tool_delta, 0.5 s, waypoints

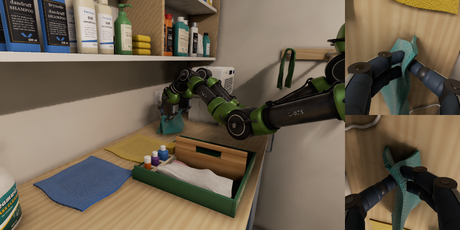R 58 293 1121, -18 98 8, 91 20 -36, 4, tips 0 -14 144, 12 4 146, -12 10 144. L -23 293 976, -18 98 9, -85 -20 48, 2, tips 0 14 145, 12 -4 146, -12 -5 145. Base. Camera 386, 1 27 96, 100 -2 0

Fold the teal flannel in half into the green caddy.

R498513465508499499496t500511495i500490496m500497498 L501484464492500498498t500489495i500509496m500506497
